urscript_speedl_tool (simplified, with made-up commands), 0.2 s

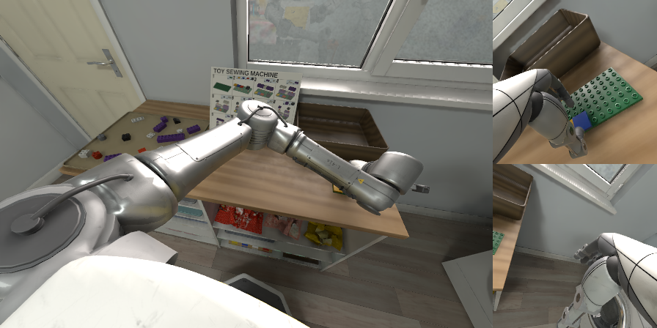R 593 286 105, 0 100 0, 63 0 78, 104, tips 9 -10 133, 25 112 135, 7 113 135, -11 113 131. L 377 496 335, -1 100 -1, -26 -1 -97, 24, tips 15 -23 122, 17 -79 124, 6 -47 80, -11 -43 71. Base. Head 24 48. Camera 533, 0 74 67, 100 0 0

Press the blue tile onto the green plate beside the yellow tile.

right: speedl(in_tool([0.000, 0.000, 0.000, 0.00, 0.00, 0.00]), a=5)
right: rq_move(0)
right: set_thumb([0.000, 0.000, 0.000])
right: set_index([0.000, 0.000, 0.000])
right: set_middle([0.000, 0.000, 0.000])
right: set_ring([0.000, 0.000, 0.000])
left: speedl(in_tool([0.001, 0.003, 0.054, 0.05, 0.03, 0.09]), a=5)
left: rq_move(197)
left: set_thumb([0.000, 0.000, 0.000])
left: set_index([0.000, 0.000, 0.000])
left: set_middle([0.000, 0.000, 0.000])
left: set_ring([0.000, 0.000, 0.000])
set_base([0.000, 0.000, 0.00])
set_head([0.00, 0.00])
